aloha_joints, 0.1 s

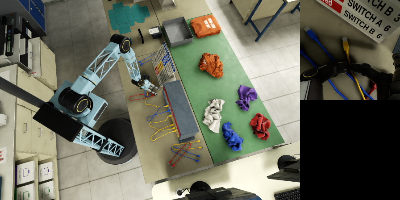R joints 2 85 -11 103 4 -33 100, 653 -179 10, 42 -23 -88, -27 -95 12, 2, tips 0 -15 157, 30 113 166, 0 10 158, -30 114 165. Torso joints 865. Camera -26 -639 1659, 30 22 -93, 48 -88 -5
[0.037, 1.482, -0.194, 1.794, 0.068, -0.578, 1.743, 0.02, 0.000, -0.015, 0.157, 0.030, 0.113, 0.166, 0.000, 0.010, 0.158, -0.030, 0.114, 0.165, 0.865]

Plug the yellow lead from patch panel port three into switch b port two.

[0.051, 1.481, -0.186, 1.794, 0.056, -0.584, 1.748, 0.15, 0.000, -0.024, 0.158, 0.030, 0.124, 0.157, 0.000, 0.023, 0.159, -0.030, 0.126, 0.155, 0.865]
